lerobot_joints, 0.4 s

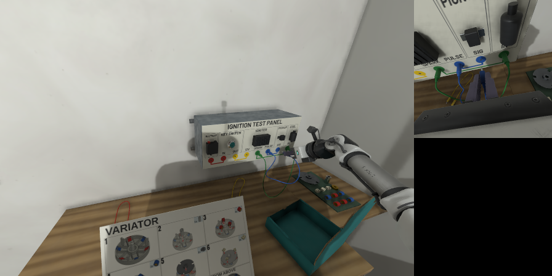R joints 85 105 -91 68 -44 48 -40, 815 -439 290, 80 17 -58, 21 -98 0, 11. Torso joints 667. Base. Camera 262 -6 633, 91 -6 -41, -7 -100 0
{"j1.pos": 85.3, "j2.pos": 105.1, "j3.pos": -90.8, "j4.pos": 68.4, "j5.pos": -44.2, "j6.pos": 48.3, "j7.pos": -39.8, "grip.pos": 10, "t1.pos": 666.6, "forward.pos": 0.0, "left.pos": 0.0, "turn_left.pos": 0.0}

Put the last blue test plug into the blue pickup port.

{"j1.pos": 83.1, "j2.pos": 104.5, "j3.pos": -91.2, "j4.pos": 66.5, "j5.pos": -44.8, "j6.pos": 47.7, "j7.pos": -39.8, "grip.pos": 0, "t1.pos": 666.6, "forward.pos": 0.0, "left.pos": 0.0, "turn_left.pos": 0.0}
